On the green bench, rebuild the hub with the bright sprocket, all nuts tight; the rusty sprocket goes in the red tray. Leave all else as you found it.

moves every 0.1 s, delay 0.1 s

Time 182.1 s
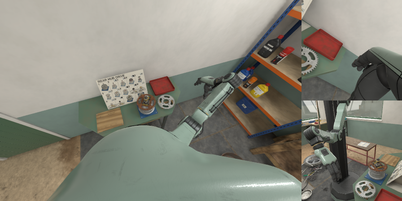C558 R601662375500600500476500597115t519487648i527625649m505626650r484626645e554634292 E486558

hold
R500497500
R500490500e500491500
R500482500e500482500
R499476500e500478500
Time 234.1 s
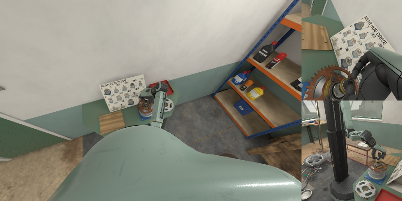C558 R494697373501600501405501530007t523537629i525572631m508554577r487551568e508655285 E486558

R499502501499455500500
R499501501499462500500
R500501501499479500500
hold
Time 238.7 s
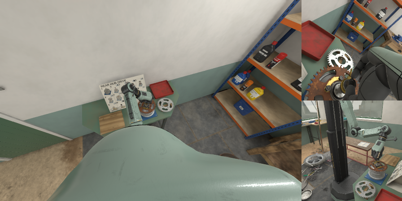C558 R494697371500600500598500522007t523537629i524575631m508553590r487548579e490657279 E486558

R500500500500496500500t500499499i501498499
R500500500500492500500t500501498i501497497m500500497r500500498
R500500501500478501500i500497498m500499496r500500497
R500500501500465501500t500503499i500496499r500500496
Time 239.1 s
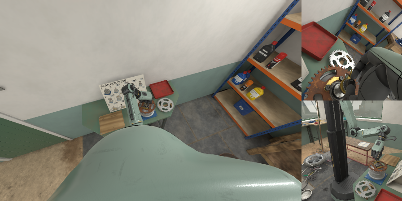C558 R494697371500600499594500533007t523537628i524573630m508553588r487548578e491659275 E486558

R501500500500461500500t500503499m500500497
R501501500501462500500t500504499i501495499m500500497r500501497
R501501500501464500500t500505498i501494498m500500497r500501497
R501501500501466500500t500506498m500500497r500501497
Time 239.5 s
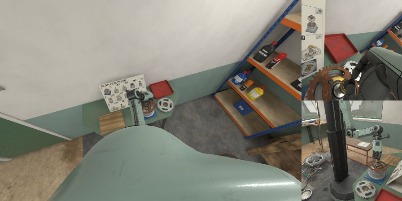C558 R494697372500600499561500579007t523537629i524573631m508552584r487549574e497662263 E486558

R500501500500467500500t500507497i501493497m500500497r500501497
R500501500500468500500m500501497
R501501501500469501500
R501501501500469501500t500509496i501492496m500501497r500501498
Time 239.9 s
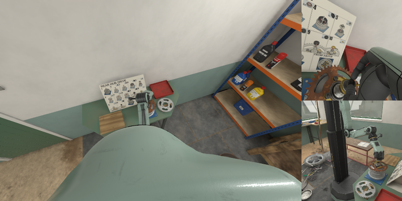C558 R494697372501600499516500599007t523537629i524572631m508553580r487550571e500663259 E486558

R501501501500469500500
R500501501500469500500
R500501501500468501500i502491496m500500498r500500498
R501501501500466501500
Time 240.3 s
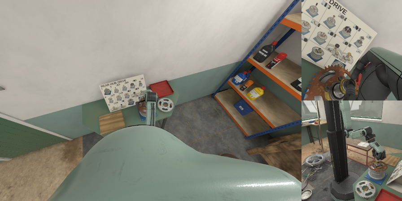C558 R494697372501600500468500595007t522537629i524572631m508554578r486551569e502662264 E486558

R501501501500465500500
R500501501500464500500
R500501501499462501500
R500501502499459501500
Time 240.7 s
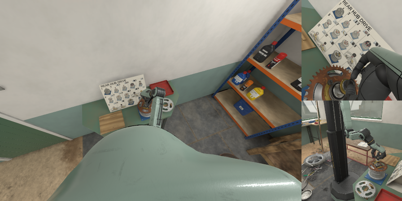C558 R494697372501600501424500565007t522537629i525572631m508553576r487551567e506659276 E486558

R500501502499457500500
R500501501499456500500
R500501501499455500500
R500501501499462500500
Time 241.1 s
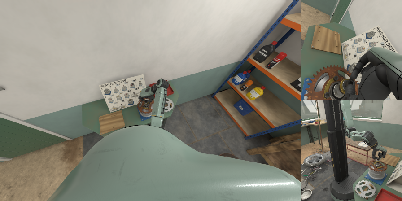C558 R493697372500600501400500505007t523537629i525572630m508553576r487551567e509650294 E486558

R500501502499480500500
R500501502499494500500
hold
hold
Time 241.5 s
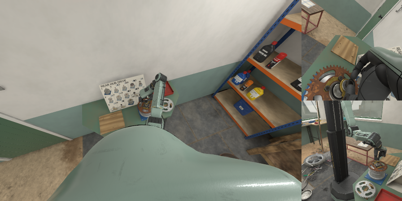C558 R493696372500600501402500478007t523537629i525572630m508553576r487551567e509647300 E486558

R500500501500500500500
hold
hold
hold
R500501501500501500500t500507497i500494497
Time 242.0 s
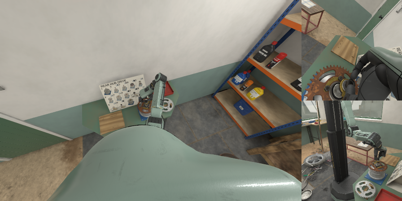C558 R493696372500600501402500478007t523537629i525572631m508553576r487551567e509647299 E486558

R500501502499502500500t500502499i500498499
R500501502499503500500t500499500i500501500
R500501502500507500500
R501501501500522500500t500498500i500501500
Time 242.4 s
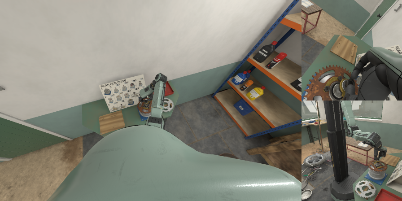C558 R493697372500600501401500484008t523536629i524573630m508553576r487551567e509648298 E486558

R502501500500538500500t500498500i500502500
R502500499500544500500t500496500i500504500
R501499498500545500500t500498500i500504500
R501500499500543500500
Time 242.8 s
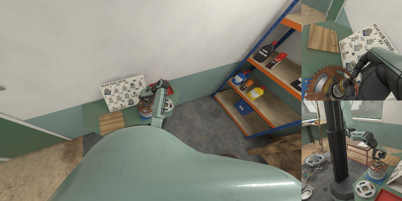C558 R494697373500600500410501545014t523532629i524577630m508553576r487551567e508657282 E486558

R501501500501540500500t500501500i500502500m500499506r500498505
R501501500501538500500i499501500m500500507r500499506
R500500499501536500500m500500507r500499506
R500500498500534499500t499501500m500500507r500499507
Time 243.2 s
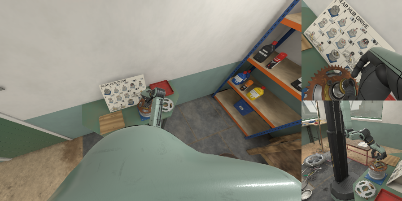C558 R494697372500600500450500587014t523533629i524579630m508553583r487550573e504661266 E486558

R500500499500533499500m500499506r500499506
R500500500501532499500
R500501499501531499500r500500502
R500501499500531500500
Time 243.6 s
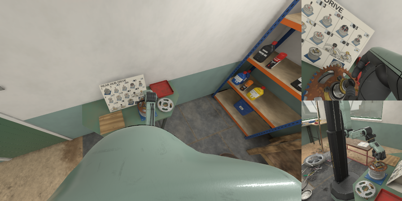C558 R495697372500600500497500600012t522534629i523579630m508552589r487549579e501663259 E486558

R500500499500531500500m499500501
R500500499500531499500
R499500499500531499500
R499501499500532500500
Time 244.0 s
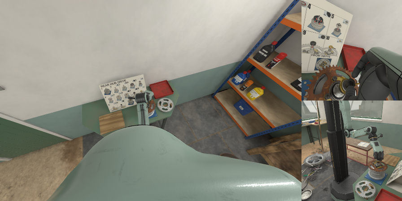C558 R495697372500600500544500590012t522534629i523579630m507552590r487549580e498663260 E486558

R499500499499534500500
R499500500499537500500
R499500500499539500500
R499500500499540499500
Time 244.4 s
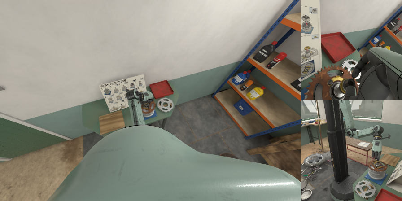C558 R494697371499600500585500553012t522534629i523579630m507552590r487549580e493660271 E486558

R498500500499537499500
R499500499499523500500
hold
hold
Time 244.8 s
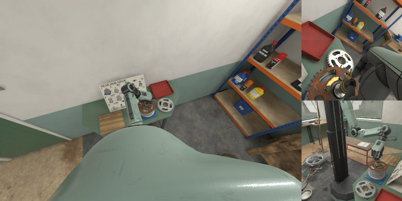C558 R494697371500600500598500520012t522534629i523579630m507552590r487549580e490657279 E486558

hold
hold
R499500501
R499500501500499500500t500504500i500496500
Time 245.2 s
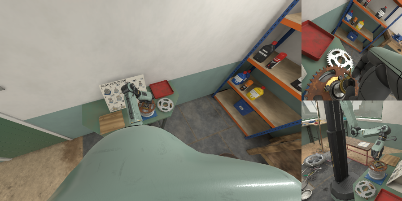C558 R494697371500600500598500520012t522534629i523579630m507552590r487549580e489657280 E486558

R500500500500498500500t500505500i500495500
R501500499500498500500i500495500
R501500500500497500500i500495500
R500500500500496500500t500497500i500499500
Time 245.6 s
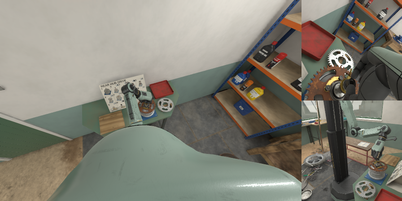C558 R494697371500600500597500523007t522537629i524574631m507552590r487549580e490657279 E486558

R500500500500492500500t501501498i501497498m500501499r500500499
R500501500500478500500m501500497r500500496
R501500501500465500500m501500496
R501500500500461500500t500503499i500496499m500500496r500500497
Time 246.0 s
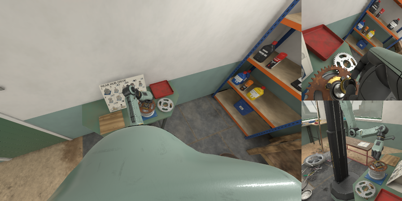C558 R494697371500600499585500553007t523537628i524573630m508552587r487549576e493660271 E486558

R501500500501462500500t499504499m500500496r500501497
R501501501501464500500i501495499m500500497r500501497
R500501501500466501500t500506498i501495498m500500497r500501497
R500501500500467501500t500507497i501494498m500501497r500501497
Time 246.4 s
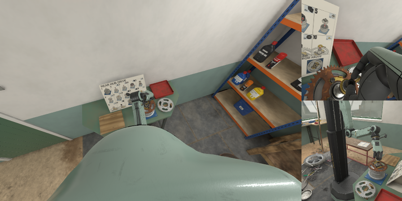C558 R494696372500600499545501589007t522537629i524573630m508552582r487550573e498662261 E486558

R500501500501468500500t501508497i501493498m500501497
R500501501501469500500i501493497m500501497r500501498
R500501501500469500500
R500501501500469501500t500510496i501492496m500500498r500501498
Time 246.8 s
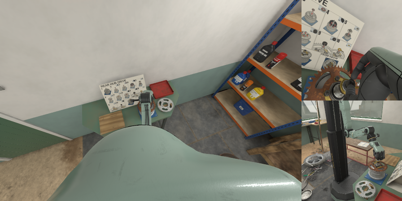C558 R494696372501600500498500600007t523537629i524572630m508554579r487551570e500663260 E486558

R501501501500469501500
R500501501500468500500
R500501501499467500500t501510496m500501498r500500499
R500501501499465500500
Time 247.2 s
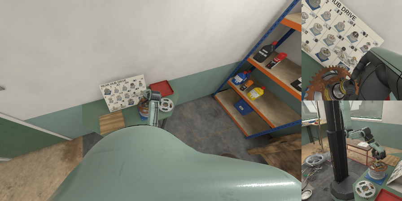C558 R494696372501600500451500587007t522537629i524572630m508554577r487552569e503662266 E486558

R500501501500463500500
R500501501500462501500
R500502502499460501500
R500502502499458500500
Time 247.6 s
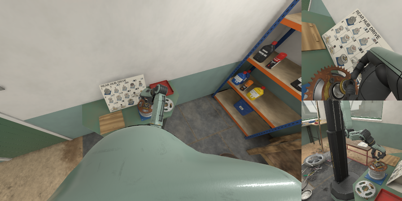C558 R494696373500600501411500545008t523537629i524572630m508554576r487552568e508657280 E486558

R499501501499456500500
R499501501499455500500
R499501501499462500500
R500501501499480500500
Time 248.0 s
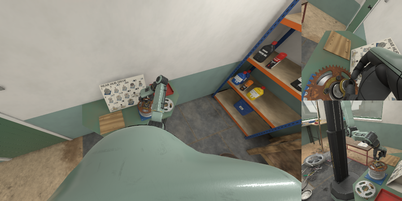C558 R493696372500600502401500483008t523537629i524572630m508554576r487552568e509648297 E486558

R500501501499494500500
hold
hold
R500501501499501499500t500506497i501495498
R500501501499502499500t500501500i500499500
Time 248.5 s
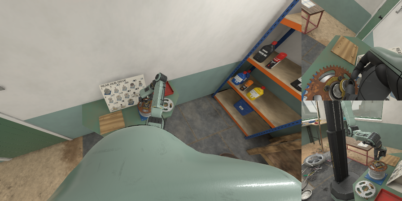C558 R493696372500600501402500478008t523537629i524572630m508554576r487552568e509647299 E486558

R500501501499503500500t500499500i500501500
R501501501500507500500
R501501501500522500500t500498500i500502500
R501501500500538500500t500498500
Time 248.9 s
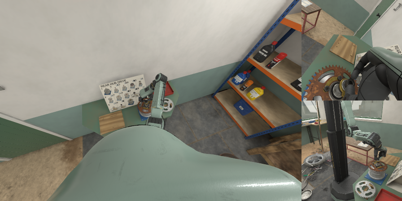C558 R493696372500600501401500488009t523536629i524574630m508554576r487552568e509650295 E486558

R501500499500545500500t500497500i499504500
R501499499500545500500t500498500
R501500499500543500500t500499500
R501501500500541500500i500502500m500499506r500498505
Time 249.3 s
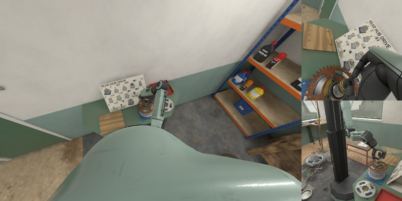C558 R494696373500600500414500551014t523533629i523577630m508554576r487552568e507658277 E486558

R501501500501539500500t499501500i500501500m500498509r500497508
R500500499501536500500m500498509r500497508
R500500498500534499500m500500507r500499506
R500500499500533499500m500500505r500500504
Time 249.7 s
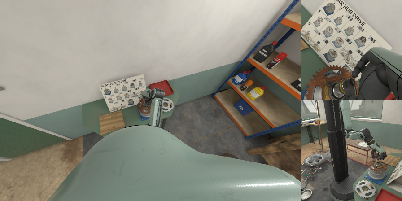C558 R494697372500600500456500590013t522534629i523579630m508552585r487548576e503662264 E486558

R500500500501532500500
R500500500501531500500
R500500499500531499500
R500500499500531499500
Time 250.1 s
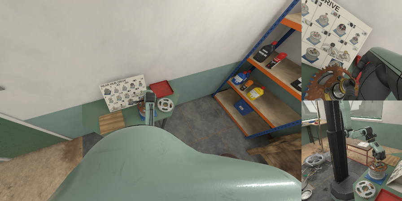C558 R495697372500600500503500600012t522534629i523579630m508552589r487548579e500663259 E486558

R499500499500531499500
R499500499500532499500
R499500499500533500500
R499500499499534500500
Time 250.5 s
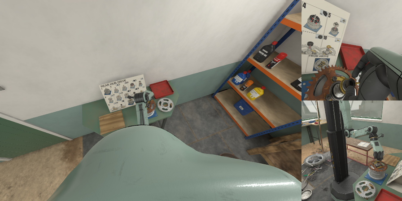C558 R494697371500600500550500587012t522534629i523579630m508552589r487548579e497662262 E486558

R499501500499536500500
R499500500499538499500
R499500500499541499500
R499500500499538500500
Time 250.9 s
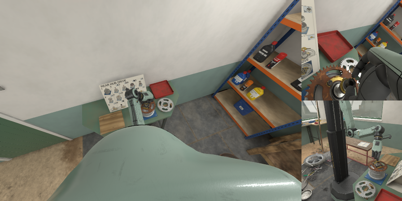C558 R494697371500600500589500546012t522534629i523579630m508552589r487548579e491659275 E486558

R499499500499522500500
R500499499499507500500
hold
R500500499
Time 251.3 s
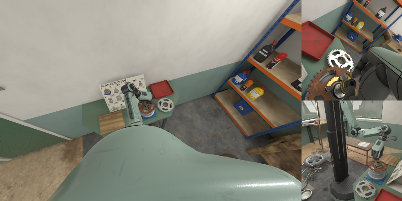C558 R494696371500600500598500520012t522534629i523579630m508552589r487548579e490657280 E486558

hold
hold
Rt500504500i500497500
R500500500500499500500t500505500i501495500
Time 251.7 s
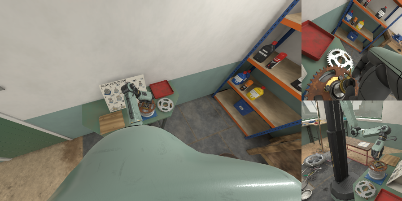C558 R494697371500600500598500520012t522534629i523578630m508552589r487548579e489657280 E486558

R500500500500498500500
R500500500500497500500i501495500
R501500500500496500500t500498499i500499500
R501500500500495500500t500501498i500497498m500500499r500500499
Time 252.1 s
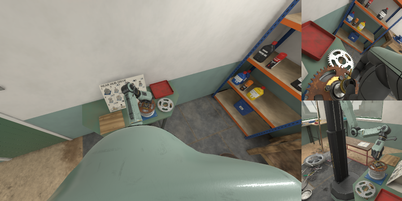C558 R494696371500600500597500523007t522537629i524574631m508552589r487548579e490657279 E486558

R500501500500484500500t501505497i501494497m500500496r500500496
R500500500500469500500t501508497i501493497
R501500500500462500500m500500496r500500496
R501500500500462500500t500509497i501492497m500500496r500500497
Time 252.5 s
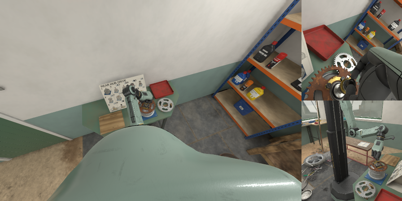C558 R494696371500600499584500554007t523537629i524573630m508552585r487548576e494660269 E486558

R501501500501463500500t500509496m500500496r500500497
R501501501501464500500m500500496r500501497
R501501500500466500500
R501501500500468501500m500500496r500501497
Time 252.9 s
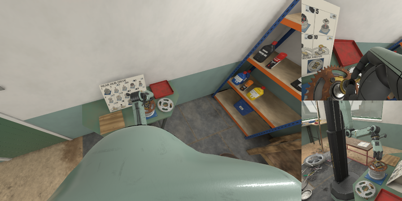C558 R494696372501600499543500590007t522537629i524573630m508552580r487549572e498663261 E486558

R501501501500469501500
R500501501501469500500m500501497r500501497
R500501501501469500500
R501501501500469501500
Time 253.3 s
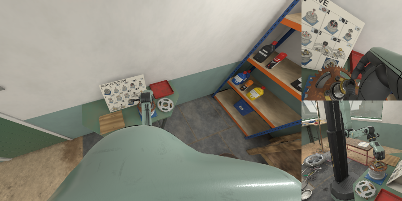C558 R494696372501600500497500600007t522537629i524573630m508553576r487550568e501663260 E486558

R501501501500468501500t501510496m500501499r500501499
R500501501500467500500
R500501501500466500500
R500501502499464500500
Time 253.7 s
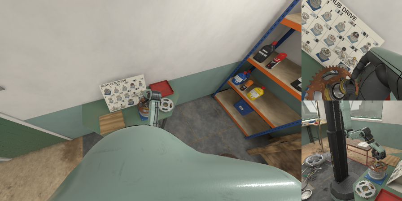C558 R494696372501600501450500587008t523537629i524573630m508554575r487551567e504661267 E486558

R500501502499462500500
R500501502499460501500
R500501502499458501500
R499501501500457500500
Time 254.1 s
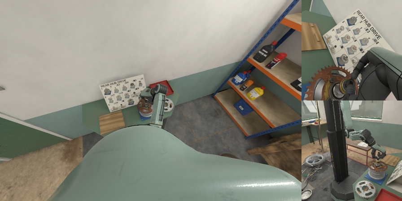C558 R494696373501600500410500544008t523537629i524573630m508554575r487551567e508656283 E486558

R499501501500456500500
R499501501499456500500
R499501501499471500500
hold
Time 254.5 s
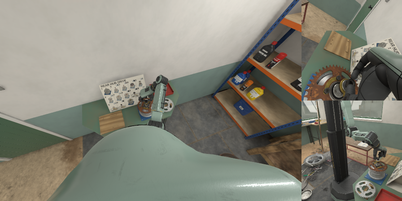C558 R493696372500600501402501482008t523537629i524573630m508554575r487551567e509648299 E486558

R500501501499498500500
hold
hold
R500501501500501500500t499508497i501494498
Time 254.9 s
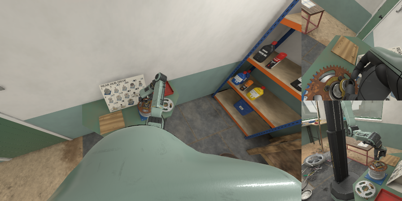C558 R493696372500600501402500478008t523537629i524573630m508554575r487551567e509647300 E486558

R500501501500502500500t500503499i501498499
R500501501500503500500t500499500i500501500
R500501501500507500500
R501501501500522500500t500498500
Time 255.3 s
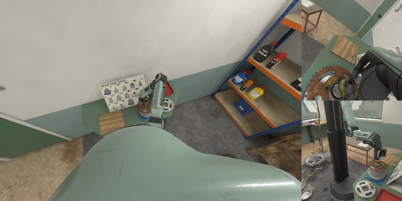C558 R493696372500600501402500482008t524537629i524573630m508554575r487551567e509648298 E486558

R501500500499537500500i500502500
R501500499500543500500t500497500i499503500
R501500499501545500500t500497500i499503500
R501500499501544500500
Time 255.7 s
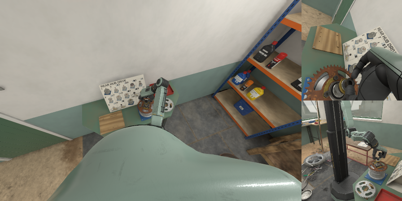C558 R494696373501600500407501536012t523534629i524576630m508554575r487551567e508656281 E486558

R501500500501542500500t499500500i500502500m500499504r500499504
R501500500501539500500m500498508r500497507
R500500499500536500500t499501500m500499510r500497508
R501500499500534500500m500499508r500499507
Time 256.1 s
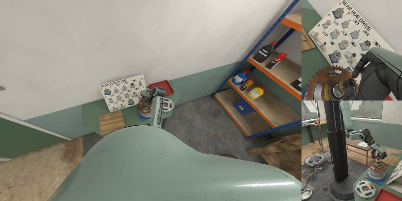C558 R494696372500600500445500584013t523533629i523578630m508552581r487549573e504661266 E486558

R500500499501533499500t500501500m500500506r500500505
R500500499501531499500
R500500499500531499500r500500502
R500500499500531500500
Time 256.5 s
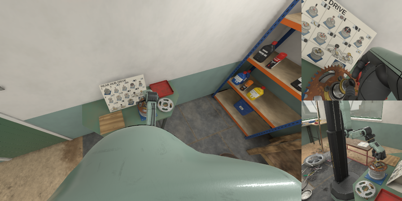C558 R495696372500600500491500600012t522534629i523578630m508552589r487548579e501663260 E486558

R499501499500531500500m500500501
R500500499500525499500
R500500500500512499500
hold
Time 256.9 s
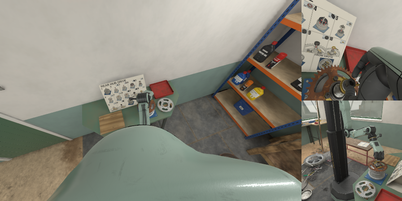C558 R495696372500600500531500595012t522534629i523578630m508552590r487548580e499663259 E486558

R500500500
hold
hold
Rt500501500i500499501
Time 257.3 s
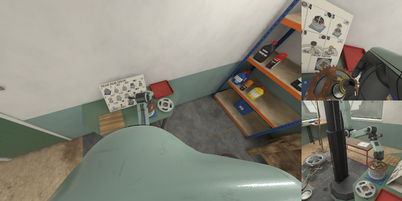C558 R495696372500600500532500595012t522534629i523578630m508552590r487548580e499663260 E486558

Rt500505500i500496501
Ri500495500
Ri501495500
Rt500498500i501495500
Rt500498499i500499500
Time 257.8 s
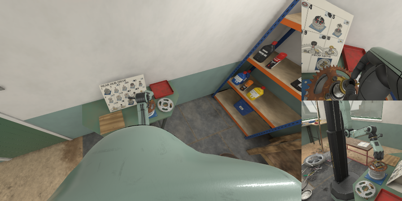C558 R495696372500600500532500595007t523537629i524573631m508552590r487548580e499663260 E486558

Rt500502498i500497498m500500499r500500499
Rm500500497r500500497
Rt500504498i500496498m500500496r500500496
Rt500505498i501496498m500500496
